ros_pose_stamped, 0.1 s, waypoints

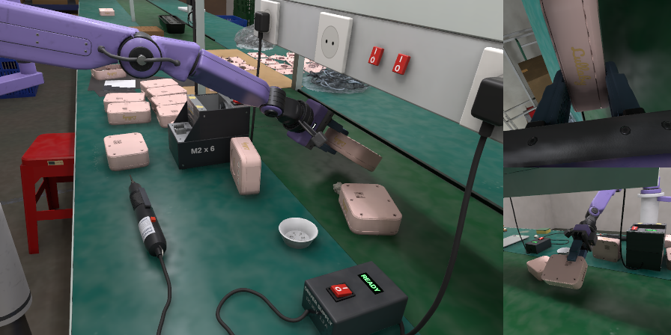R 640 474 90, 54 65 -53, -34 -41 -85, 42. Camera 755 -351 441, -32 82 -47, 92 39 4
pose: {position: {x: 0.6402, y: 0.4741, z: 0.0897}, orientation: {x: -0.824, y: 0.298, z: -0.163, w: 0.454}}
gripper: {position: 0.0417}

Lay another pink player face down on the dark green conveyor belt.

pose: {position: {x: 0.6477, y: 0.4831, z: 0.0798}, orientation: {x: -0.832, y: 0.309, z: -0.157, w: 0.433}}
gripper: {position: 0.0378}
